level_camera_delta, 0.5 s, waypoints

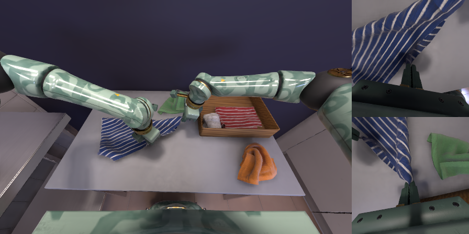R 39 449 340, -25 96 9, 2 -9 100, 2. L -118 463 234, -4 100 8, 82 8 -57, 1. Base. Head 0 52. Camera 1337, 0 79 62, 100 0 0

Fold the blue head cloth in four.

R494447478501500504498 L473444504510520495499 B500500500 E501500
